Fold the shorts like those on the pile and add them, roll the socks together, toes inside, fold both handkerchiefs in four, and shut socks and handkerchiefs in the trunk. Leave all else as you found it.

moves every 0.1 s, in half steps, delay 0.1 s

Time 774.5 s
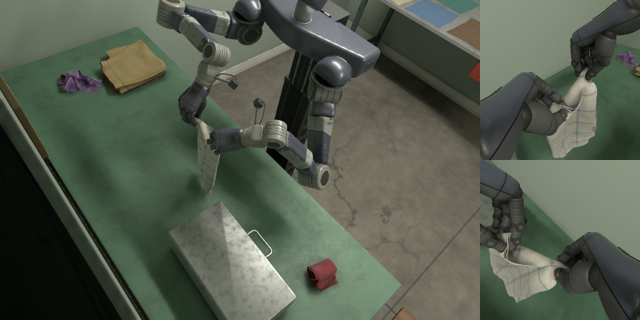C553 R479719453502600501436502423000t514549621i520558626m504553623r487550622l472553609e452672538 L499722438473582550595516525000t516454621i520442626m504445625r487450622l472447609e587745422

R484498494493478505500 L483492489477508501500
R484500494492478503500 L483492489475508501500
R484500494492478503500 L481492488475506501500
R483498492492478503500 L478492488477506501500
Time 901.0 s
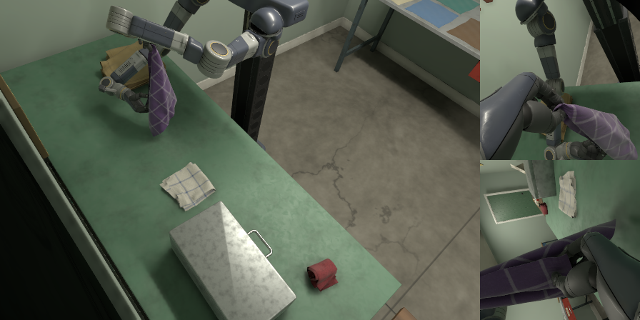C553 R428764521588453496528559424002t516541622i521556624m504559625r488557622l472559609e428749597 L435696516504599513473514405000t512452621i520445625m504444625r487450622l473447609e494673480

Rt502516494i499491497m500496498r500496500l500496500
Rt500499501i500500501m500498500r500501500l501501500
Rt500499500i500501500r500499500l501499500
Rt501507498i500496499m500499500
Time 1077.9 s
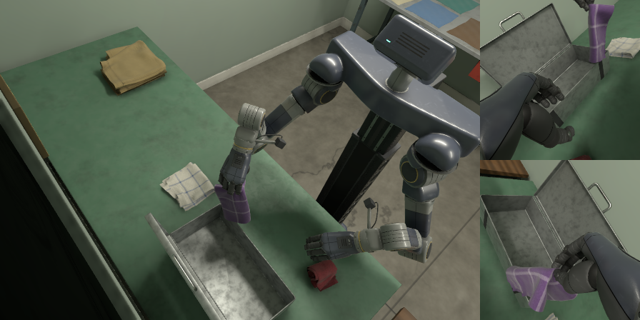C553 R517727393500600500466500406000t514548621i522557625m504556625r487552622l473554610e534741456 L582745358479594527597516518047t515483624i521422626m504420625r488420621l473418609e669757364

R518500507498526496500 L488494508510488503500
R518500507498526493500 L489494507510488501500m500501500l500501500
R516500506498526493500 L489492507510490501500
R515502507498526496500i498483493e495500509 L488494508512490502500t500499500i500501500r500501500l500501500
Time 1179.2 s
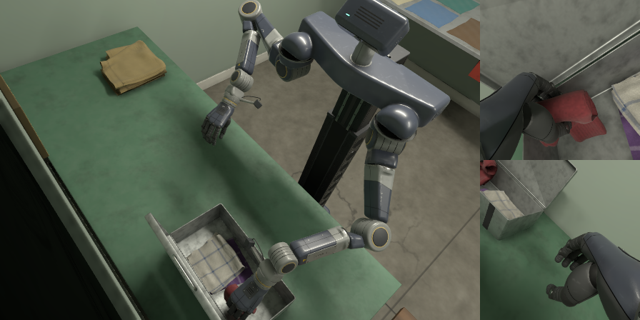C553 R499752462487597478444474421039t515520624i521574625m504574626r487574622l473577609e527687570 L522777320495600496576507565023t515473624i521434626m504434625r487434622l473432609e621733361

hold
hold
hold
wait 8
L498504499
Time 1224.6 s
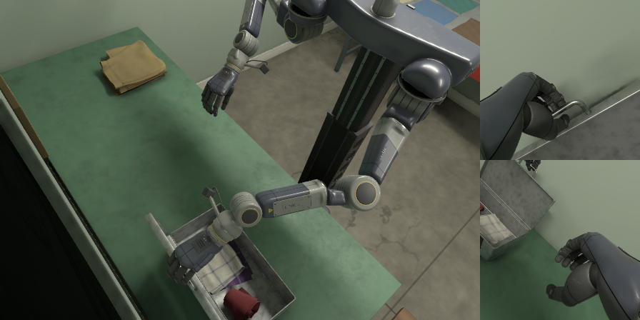C553 R499712462487597478444474421039t515520624i521574625m504574626r487574622l473577609e527647570 L479718326470593477575537555011t515465623i521440624m504438624r488440622l473438609e592682367

Lt502478491i499512496m500506498
Lt502484493r500503500l500503500
Lt501493498i500503499m500501500r500504500l500504500
Lt501492498i500504499m500501501l500504500
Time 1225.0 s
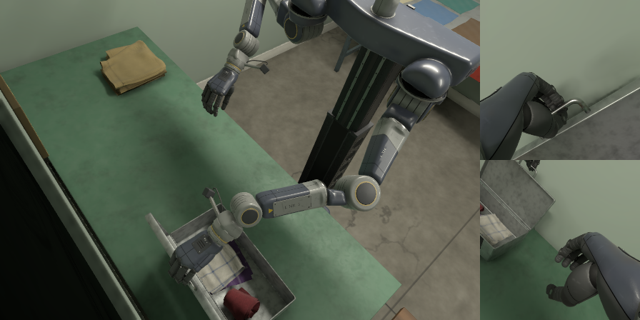C553 R499712462487597478444474421039t515520624i521574625m504574626r487574622l473577609e527647570 L479719326471593477575537555000t516456620i520446623m504444622r488441622l473439609e592682367

Lt501489496i500506498m500501500l500502500
Lt502485493i500507497m500502499
Lt502486493l501502499
Lt502483492i499509496m500503499r499503500
Lt502482492i499510497m500503500
Lr500502500l500501500
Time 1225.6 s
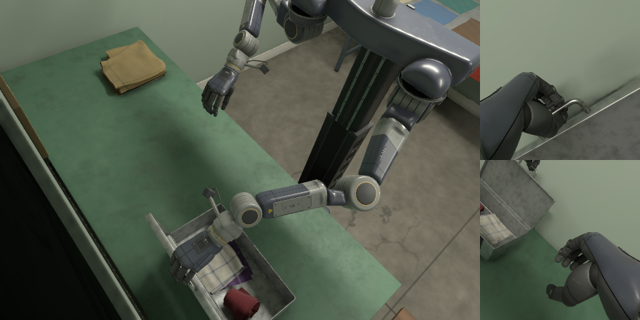C553 R499712462487597478444474421039t515520624i521574625m504574626r487574622l473577609e527647570 L479719326471593477575537555000t516456621i520447623m504446622r487445622l473440609e592682367

Lt503481491i500510496m500502500
Lt503480491i500512495m500503499r501505498
Ll500502499
hold
L503492503t503479490r500503499
L515490510500500503500
L526486519499500504500i499512495l501501500
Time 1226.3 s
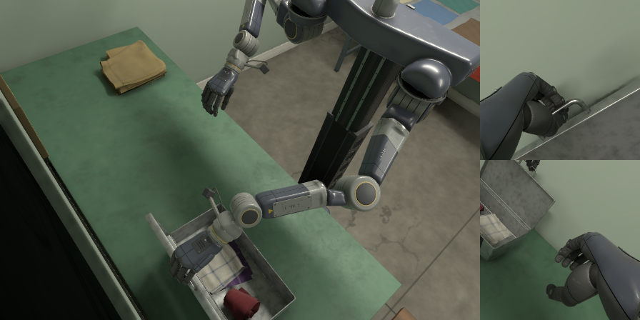C553 R499712462487597478444474421039t515520624i521574625m504574626r487574622l473577609e527647570 L479719325471593477575537555000t516456622i521448624m504448622r487447622l472441609e592682367

L532484524
L534486525500498503500
L532488524t503478489m500503499
L532484524499500502500l500501500
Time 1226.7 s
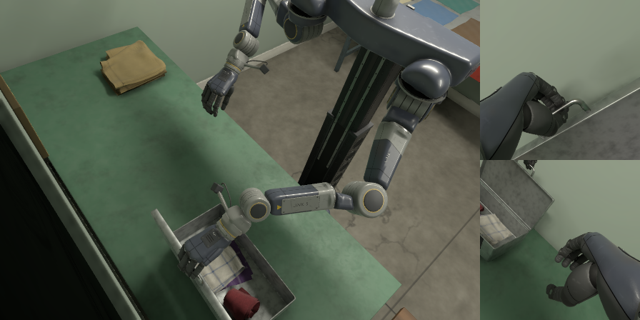C553 R499712462487597478444474421039t515520624i521574625m504574626r487574622l473577609e527647570 L484718330469592477574539555000t516456622i522448624m504448623r487447622l473440609e599687365

L532486524499500502500i498513494e528514494
L532488524t503477489e527514496
L534490525499500502500e524514499
L534490525e524516502
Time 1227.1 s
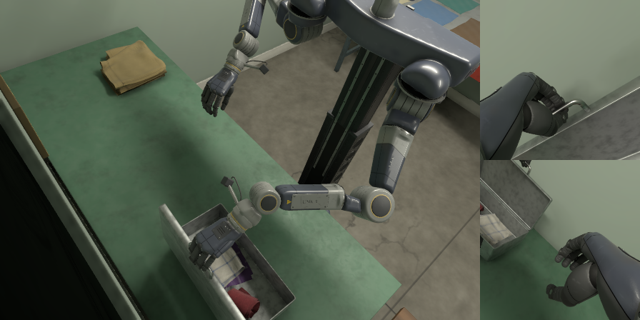C553 R499712462487597478444474421039t515520624i521574625m504574626r487574622l473577609e527647570 L491717334468592476573540555000t515457622i520448624m504449623r487447622l473441609e606692365

L535492524499500502500e523516503
L535494524e525516505
L535492524499500502500e523516506
L535494524e523518506
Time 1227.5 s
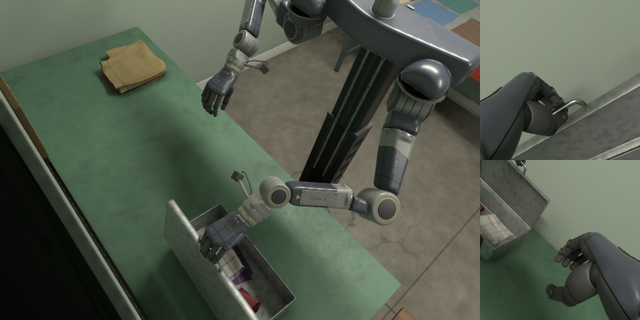C553 R499712462487597478444474421039t515520624i521574625m504574626r487574622l473577609e527647570 L497717339467591476573541554000t515457622i520448624m504449623r487447622l473441609e612696366

L535496524499498502500e522518508
L535496524e524518509
L535498524500500503500e525518510
L535500524499500504500t503476488l499501500e525520513
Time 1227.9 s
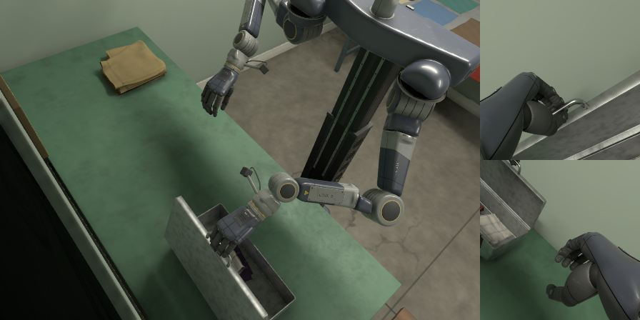C553 R499712462487597478444474421039t515520624i521574625m504574626r487574622l473577609e527647570 L503718344466590475572543554000t515457622i520448624m504449623r487447622l473441609e618701368

L535500524497500503500e526520516
L535502524497500503500e526520519
L535504524497500503500e526522522
L535506524497500503500e527524524
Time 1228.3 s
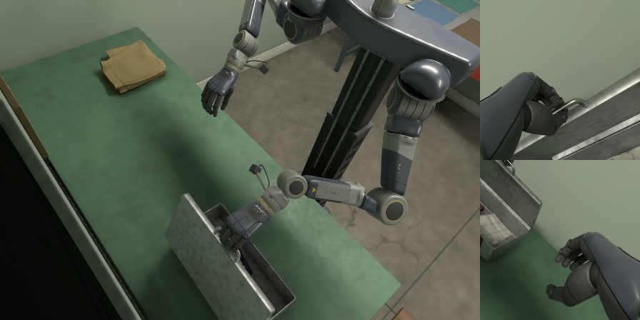C553 R499712462487597478444474421039t515520624i521574625m504574626r487574622l473577609e527647570 L509721348463589473571545553000t515457622i520448624m504449623r487447622l472441609e624706372

L535508524497500503500e527524524
L535508524497500503500e527522527
L532510524499500504500t503476488i500513495m501503499l500502500e526522532
L532512524499500504500e526522534
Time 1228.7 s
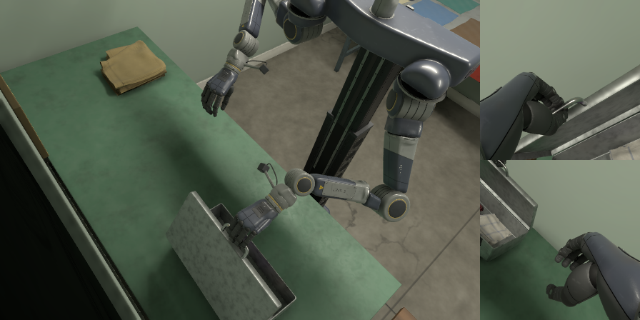C553 R499712462487597478444474421039t515520624i521574625m504574626r487574622l473577609e527647570 L515724352461588471570548552000t515456622i519448624m504449623r487447622l472441609e630712379

L532516524497500503500e526522537
L531516523497500503500m500504499l500503499e527522540
L531518523i500514494e524522543
L529518521500498503500t503475487r501502500l501503499e522520542
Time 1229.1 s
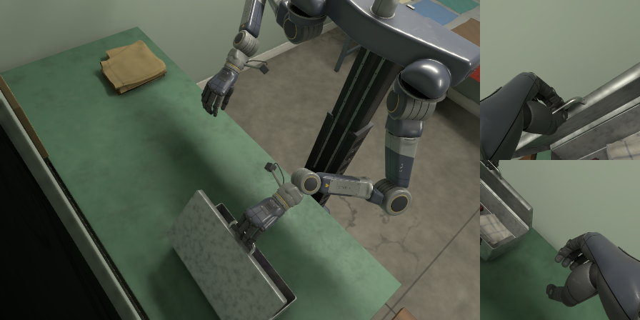C553 R499712462487597478444474421039t515520624i521574625m504574626r487574622l473577609e527647570 L520728356459586469569552551000t516456622i519447625m505449623r487447622l472441610e637717387

L521510515i501515494m500503498e514510527
Le505502509
Lr500503499l500502500
hold
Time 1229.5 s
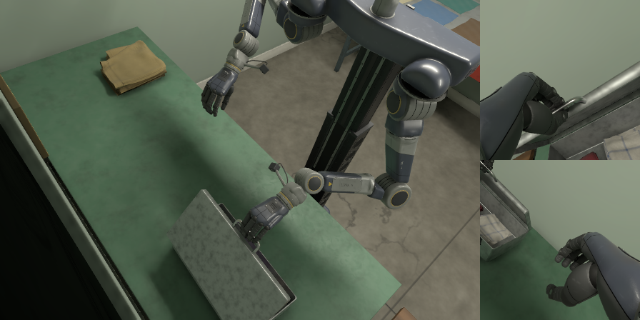C553 R499712462487597478444474421039t515520624i521574625m504574626r487574622l473577609e527647570 L523730359458585468568553551000t516456622i522448625m504450623r488448622l472441609e640720394

L508498506
L512506510l501503499
L519516515499502502500
L522520518t503475487m500503499
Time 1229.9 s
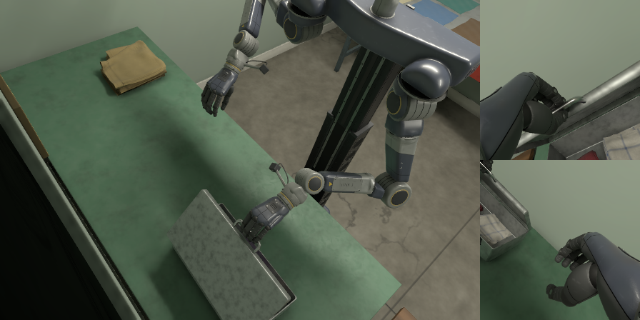C553 R499712462487597478444474421039t515520624i521574625m504574626r487574622l473577609e527647570 L524731359458585468568553551000t516455622i523448625m504450623r487448622l473441610e640720395

L520522517500500503500i497515493
L519522515
L519524515t503475487m500503498
L519524515502500501500
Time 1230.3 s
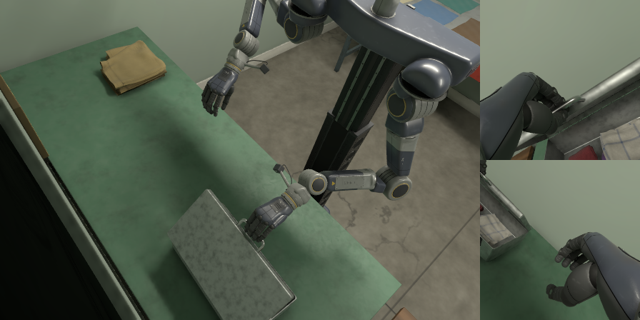C553 R499712463487597478444474421039t515520624i521574625m504574626r487574622l473577609e527647570 L528736362456584467567555550000t516455622i522448625m504451623r487449622l473441610e644722403

L517530514l501502499
L517528511i498516493
L517524511499500502500t503478489r501504498
L515524513l501501500e521494494
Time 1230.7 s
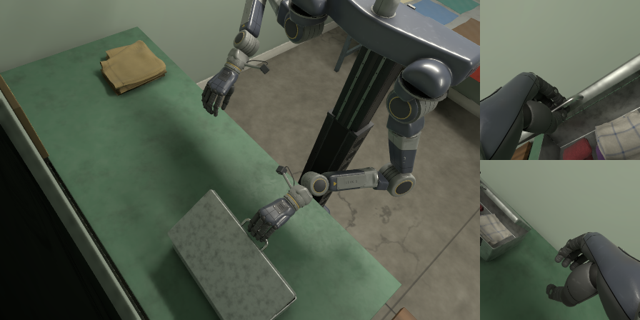C553 R499712462487597478444474421039t515520624i521574625m504574626r487574622l473577609e527647570 L531742364455583467567555550000t516452621i526449625m504451623r488450621l473441609e648722407

L514522514i492515493e521492481
L514522514499500502500t503480490l501501500e519490480
L515522513i493515492e518488481
L514522511499500502500l502501499e514490486
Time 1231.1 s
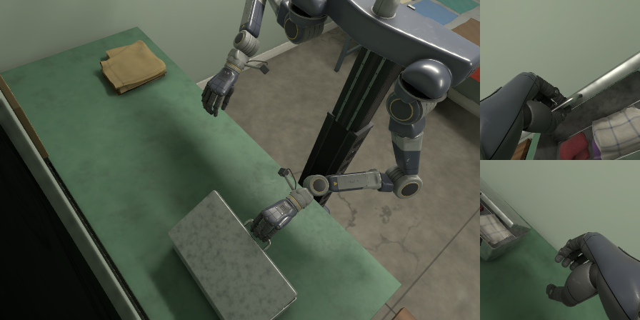C553 R499712462487597478444474421039t515520624i521574625m504574626r487574622l473577609e527647570 L534747367454582466566557550000t515452621i525450625m504451623r489453620l474441609e653721404

L514522509t505481490e513494490
L515522510499500502500t505481490i499515493r499500500l501500500e511492486
L514524509l500499500e510490482
L514524509499500502500e506490477
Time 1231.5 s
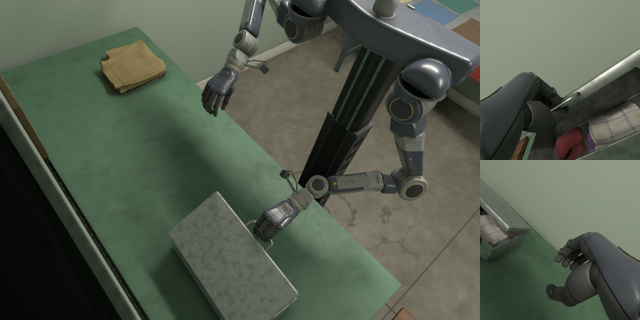C553 R499712462487597478444474421039t515520624i521574625m504574626r487574622l473577609e527647570 L536753369453582466565558549000t514451621i521448625m504450623r488453620l474441609e656719402

L512522507l499500500e503490477
L508512506r501501500l499500500e501494486
hold
Li497516493l501501500
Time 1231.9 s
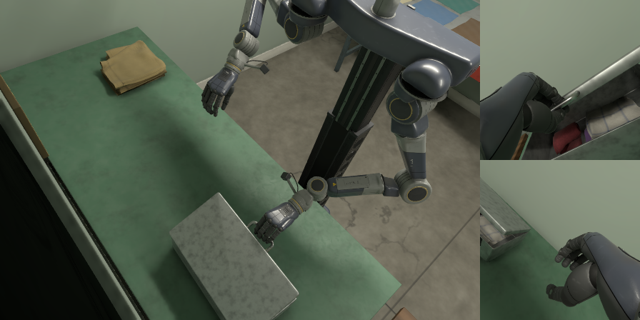C553 R499712462487597478444474421039t515520624i521574625m504574626r487574622l473577609e527647570 L538757370453581465565558549000t514450621i522448625m504450623r488452620l472440609e657717397

hold
L503498503
L505508504499500502500i495516492
L509516505i495516492e502496491
L511520506499500502500t505481490l499501500e500494484
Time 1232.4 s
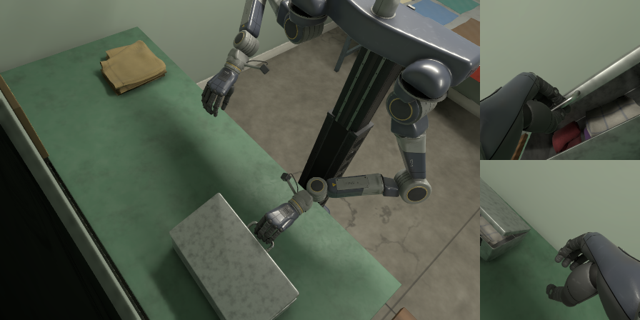C553 R499712462487597478444474421039t515520624i521574625m504574626r487574622l473577609e527647570 L538758370453581465564559549000t515450621i525450625m504450623r488453620l473441609e657717398

L509522505496502502500l501501500e499494486
L509522505t505482490r500501499e498496493
L509522505499500502500t506481490l500501500
L507522504499500502500
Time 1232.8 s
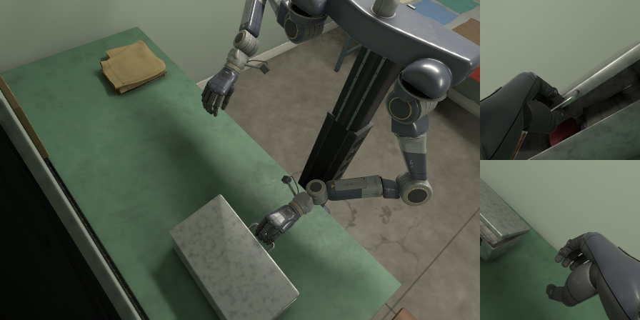C553 R499712462487597478444474421039t515520624i521574625m504574626r487574622l473577609e527647570 L539763371451580464564560547000t514450621i523449625m504450623r488454620l474441609e657716395

L507522504l501501499
L507522504499500502500l502502499
L506522502t506482490l502501500
L506522502r500499501l501500500
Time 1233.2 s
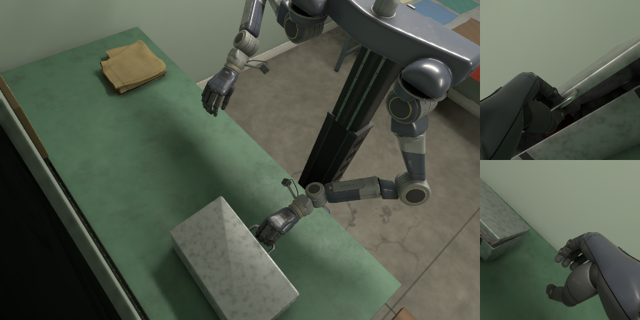C553 R499712462487597478444474421039t515520624i521574625m504574626r487574622l473577609e527647570 L540769372451579463563562547000t514450621i523449625m504450623r488454619l474442609e656716395

L506522502499500502500
Lt507481490l499500500
L503502500r500501500
Lt508481490l499500500
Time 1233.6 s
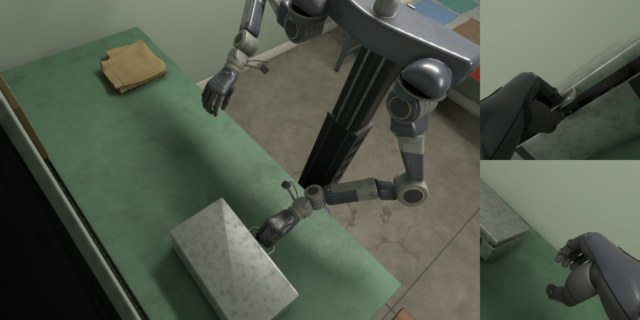C553 R499712462487597478444474421039t515520624i521574625m504574626r487574622l473577609e527647570 L541772372450578463563562547000t514450620i523449625m504450623r488453620l473442609e654717395

Lt507482490l502501499
hold
Li496517491l502500500
L501500498l501499500
Lt509481490i497516492l498499500
Ll498499500
Li498515493
Lt510481490i500515493
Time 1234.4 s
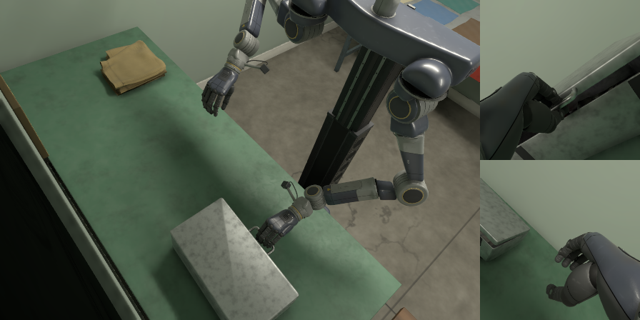C553 R499712463487597478444474421039t515520624i521574625m504574626r487574622l473577609e527647570 L541773372450578463563562546000t513450620i519448625m503450623r488454620l473441609e654717395

Lt505482491
L503500497
L504502498
L503504500m501505498
L503506500
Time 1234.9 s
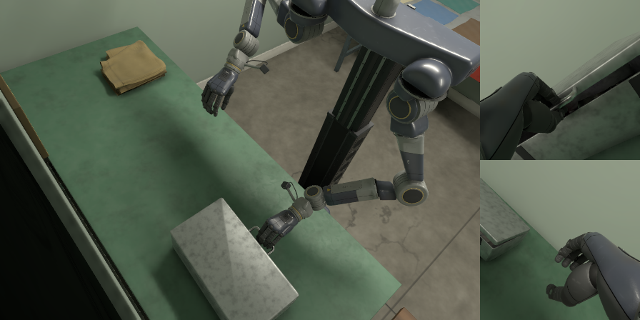C553 R499712462487597478444474421039t515520624i521574625m504574626r487574622l473577609e527647570 L541773372450578463563562547000t512450620i518446625m503449623r488454620l472441609e654717395

L503506500
L503506500
L503506500
hold
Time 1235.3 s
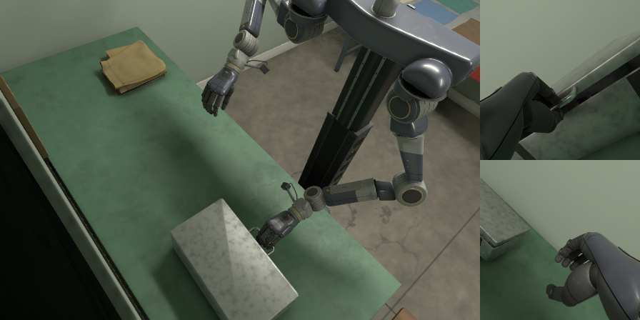C553 R499712462487597478444474421039t515520624i521574625m504574626r487574622l473577609e527647570 L541774372450578463563562546000t512450620i518447625m503449624r488454620l472441609e654717395

hold
hold
L503500500t506484491i502515493
L503504500t504492495i502511496m501502499
L502506501t503498499i501507498m501500501r499499501
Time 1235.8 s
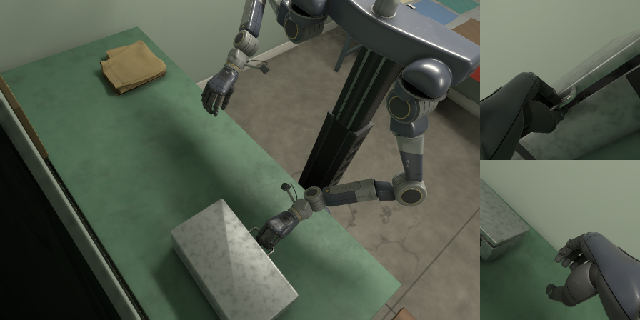C553 R499712462487597478444474421039t515520624i521574625m504574626r487574622l473577609e527647570 L541775372450578463563562546000t513449620i521448625m503449624r488454620l472441609e653717395

L502504501t504488494i498511496m501503499r499500500
L502504501t504482491i498514493m501505498r500501499
L502504501i498515493r501502499
L502504501
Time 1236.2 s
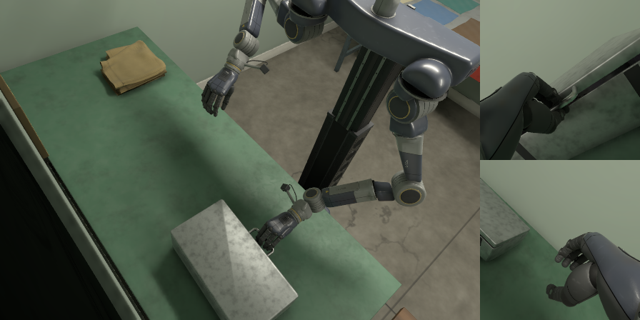C553 R499712462487597478444474421039t515520624i521574625m504574626r487574622l473577609e527647570 L541777372450578463563562547000t514450620i522449625m504450624r488454620l472441609e653717395

L502504501
L502504501
L502504501
L502506501
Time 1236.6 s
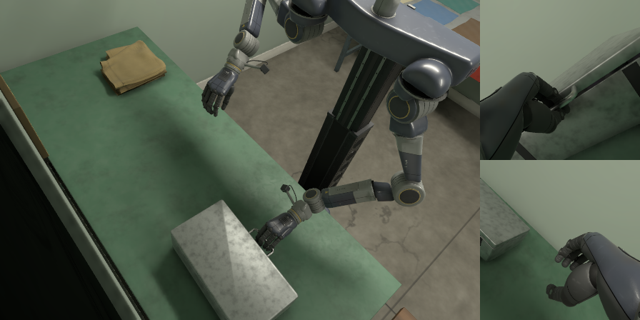C553 R499712462487597478444474421039t515520624i521574625m504574626r487574622l473577609e527647570 L541778372450578463563562547000t514450620i523450625m504449624r489455620l472441609e652718395

L502506501
L502504501
L502504501t504482491
L502504501
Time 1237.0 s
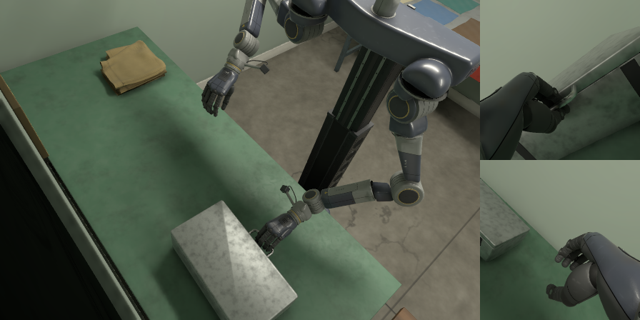C553 R499712462487597478444474421039t515520624i521574625m504574626r487574622l473577609e527647570 L541779372450578463563562547000t514450620i523450625m504449624r489455620l472441609e652718395

L502506501t504483491
hold
hold
L506498502t504483491
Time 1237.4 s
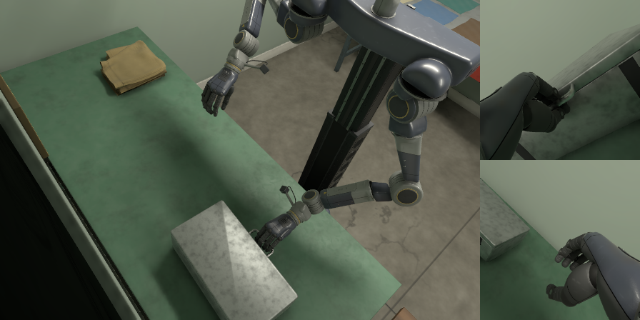C553 R499712462487597478444474421039t515520624i521574625m504574626r487574622l473577609e527647570 L541780372450578463563562547000t514449620i523449625m504449624r489455620l472441609e651718395

L507496504r500499500
L507494504t503490495i497510495m500503498r499497501
L507492504t501504501i498502498m500498500r499493501
L509490505t501517504i498491501m500493501r500490501l500496500
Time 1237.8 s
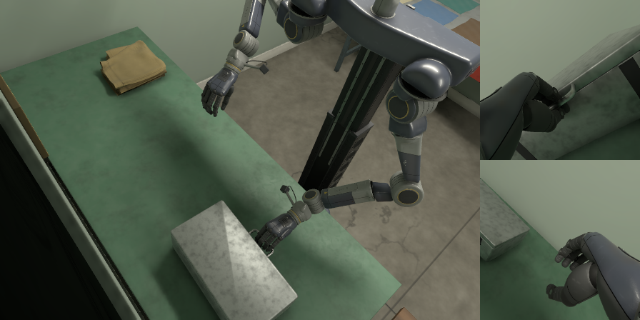C553 R499712462487597478444474421039t515520624i521574625m504574626r487574622l473577609e527647570 L541780372450579463563562547000t514449620i523448625m504449624r488453620l472441609e652718395

L509490505t501515504i500495500r500492500l500499500
L506492502t500519504i499489501m500492501r500489500l500495500
L506494502t500508501i499496500r499493501l500498500
L506494502t500508500i499494500m500493500r500491501l500494500
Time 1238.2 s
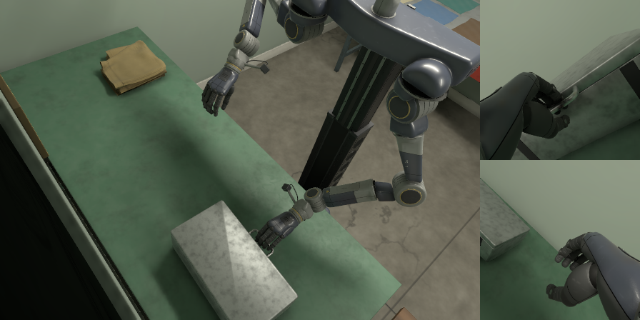C553 R499712463487597478444474421039t515520624i521574625m504574626r487574622l473577609e527647570 L543778373450578463563562547011t515466624i522438626m504441625r488441621l472436609e653717394

L506494502t501503500i500499499m500496500r500496501l500497500
L505492504t500504500i500497500m500496500r500496500l500497500
L505492504m500497500l500498500
L506494502r500498500
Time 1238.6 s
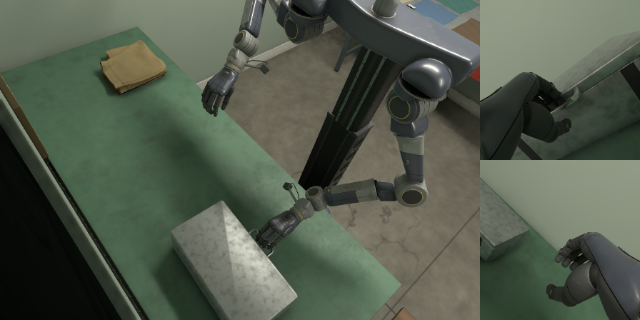C553 R499712462487597478444474421039t515520624i521574625m504574626r487574622l473577609e527647570 L543777374450578463563562546021t515471624i521435625m504435625r488435622l472432609e654716394

L506494502t500502500i500499500
L505492504i500499500r500499500
L505492504
L506494502
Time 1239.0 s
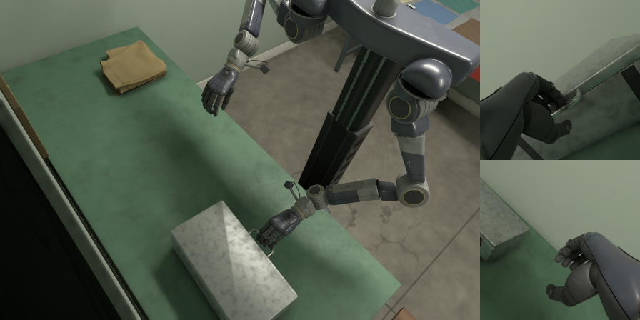C553 R499712462487597478444474421039t515520624i521574625m504574626r487574622l473577609e527647570 L544775374450578463563562547024t515473624i521434625m504433625r488433622l472431609e655716394

L506494502m500499500r500499500l500499500
L506492502
L506492502
L504494501
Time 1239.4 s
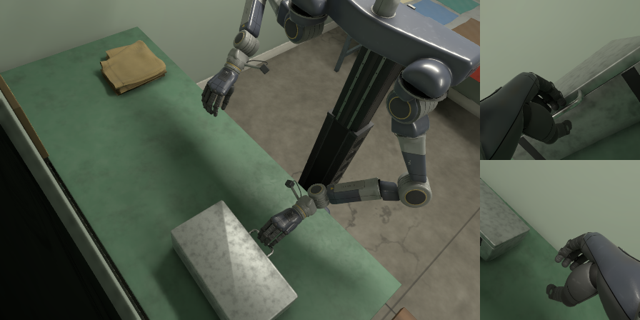C553 R499712462487597478444474421039t515520624i521574625m504574626r487574622l473577609e527647570 L545774375450578463563562547025t515473624i521433626m504433625r488432622l473430609e656715393

L503494503i500499500
L505492504
L505492504
L506494502e499494486
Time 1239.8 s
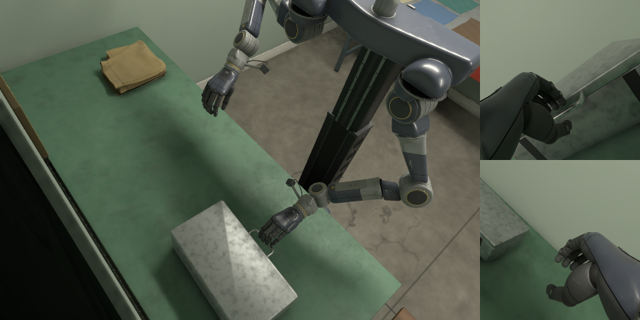C553 R499712462487597478444474421039t515520624i521574625m504574626r487574622l473577609e527647570 L545773375450578463563562547026t515473624i521433626m504432625r488432622l473430609e657715393

L506494502e498492480
Le497494487
hold
hold
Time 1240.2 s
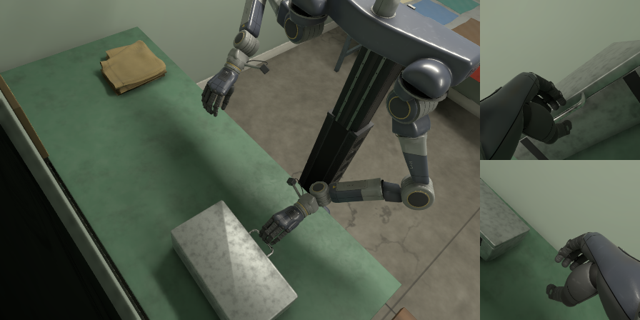C553 R499712462487597478444474421039t515520624i521574625m504574626r487574622l473577609e527647570 L546772375450578463563562547026t515473624i521432626m504432625r488432622l473430609e657713390

hold
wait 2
L509488502503502497500t500504500i500497500m500496500r500496500l500496500
L515478504506506492500t500505500i500496500
L517476504506506489500t500506500i500494500m500494500r500494500l500494500
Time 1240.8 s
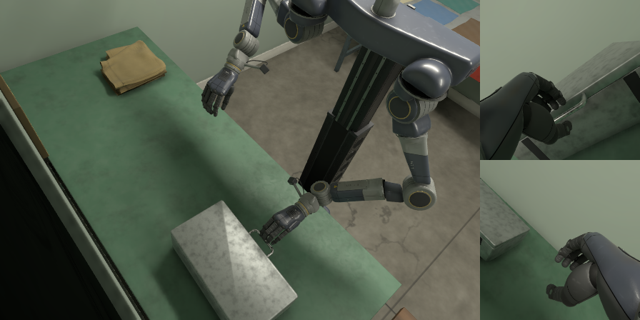C553 R499712462487597478444474421039t515520624i521574625m504574626r487574622l473577609e527647570 L547770376451580465565560547030t515475624i521431626m504430625r488430622l473428609e657713389

L517476501506506489500i500496500m500497500r500497500l500497500
L517476501508508491500t500506500i500494500m500494500r500494500l500494500
L516478500508508491500t500504500i500497500m500497500r500497500l500497500
L514480496505508491500t500507500i500494500m500494500r500494500l500495500
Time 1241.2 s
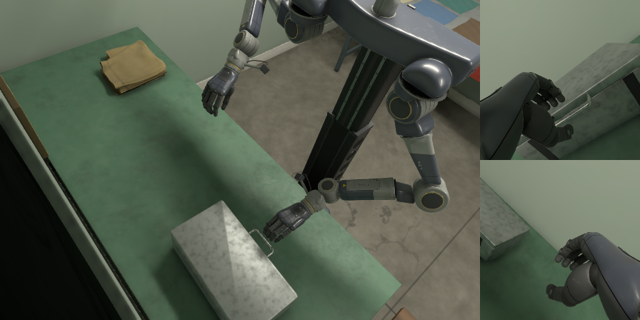C553 R499712462487597478444474421039t515520624i521574625m504574626r487574622l473577609e527647570 L550766376456585472572553546042t515482624i521424626m504424625r487424622l473422609e662708385

L514480493505508491500t500503500i500497500m500497500r500497500e515474479
L516480493505510491500t500507500i500493500m500493500r500493500l500496500
L516480493505512491500t501503500i500497500m500497500r500497500l500496500
L516482490504512493500t501507500i500493500m500493500r500493500l500493500
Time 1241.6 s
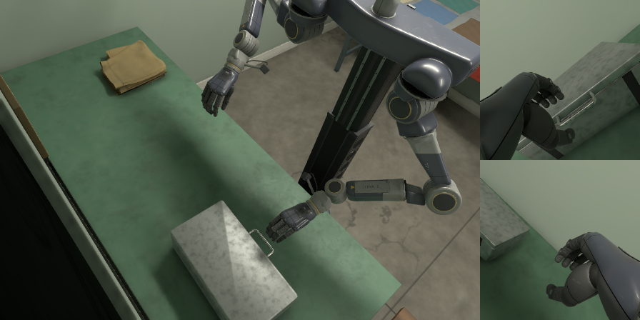C553 R499712462487597478444474421039t515520624i521574625m504574626r487574622l473577609e527647570 L554762375460589478578545542055t514488624i521418626m504418625r487418622l473417609e666701380

L516482487504512493500t500503500i500497500m500497500r500497500l500496500
L517484486505512491500t500508500i500493500m500493500r500492500l500496500
L518484484505512491500t500503500i500497500m500497500r500497500
L520484482504512493500t500508500i500493500m500492500r500493500l500493498
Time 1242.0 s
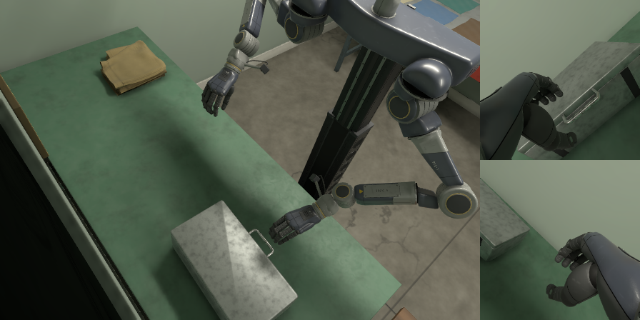C553 R499712462487597478444474421039t515520624i521574625m504574626r487574622l473577609e527647570 L557758372465592484585539536067t515494624i521412626m504412625r487411622l473410609e667691371

L517484483504512493500
L510490490
hold
hold
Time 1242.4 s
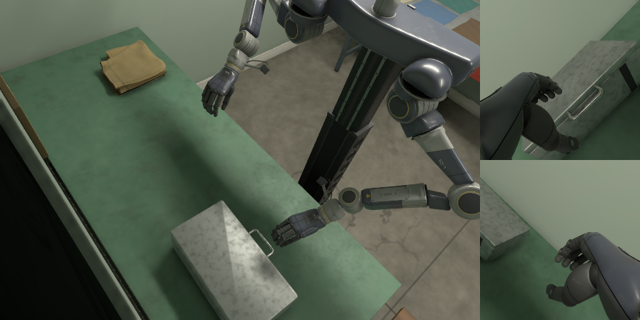C553 R499712462487597478444474421039t515520624i521574625m504574626r487574622l473577609e527647570 L560756369468594489588534531079t515500624i521406626m504406625r487406622l473406607e667681365

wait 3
L502500501
hold
hold
B497500500
B487500500
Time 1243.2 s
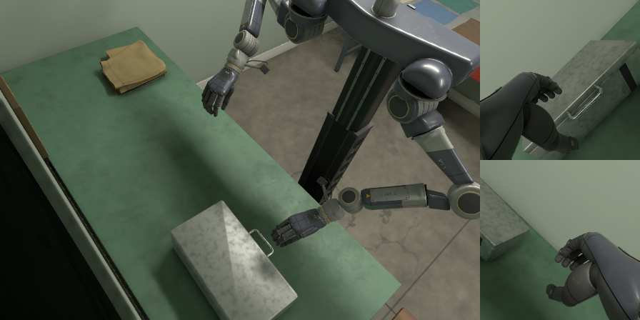C553 R499712462487597478444474421039t515520624i521574625m504574626r487574622l473577609e527647570 L560756369468594488588534532080t515501624i521406626m504405625r487406622l473406607e667681365

B473500500
B460500500
L514494509 B450500500
B443500500
